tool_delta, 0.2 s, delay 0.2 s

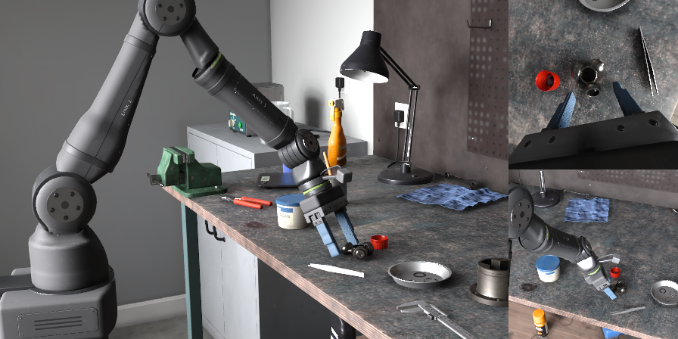R 174 479 1481, 39 88 -26, -56 0 -83, 71. Camera 1360, -1 21 98, 100 3 0

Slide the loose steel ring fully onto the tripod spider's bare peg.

R516501510500492500500
